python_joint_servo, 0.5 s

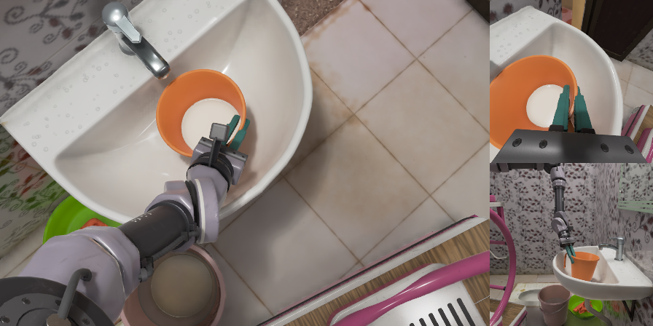R joints 59 79 -22 104 -128 32 9, 177 -678 708, -55 -48 -68, -65 76 0, 7. Camera 257 -504 1547, -7 -13 -99, -90 45 0
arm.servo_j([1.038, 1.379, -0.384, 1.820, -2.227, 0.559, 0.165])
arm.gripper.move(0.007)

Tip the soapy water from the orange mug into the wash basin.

arm.servo_j([0.854, 1.511, -0.643, 1.725, -1.733, 0.411, -0.574])
arm.gripper.move(0.000)
